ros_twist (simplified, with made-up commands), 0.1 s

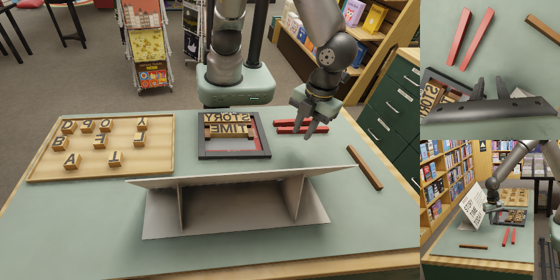R 460 159 83, 0 -1 -100, 83 55 -1, 26. Camera 897 -152 498, -71 8 -70, 10 100 2

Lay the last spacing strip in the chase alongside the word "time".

twist: {linear: {x: 0.127, y: 0.250, z: -0.001}, angular: {x: -0.02, y: -0.03, z: 1.43}}
gripper: {position: 0.026}
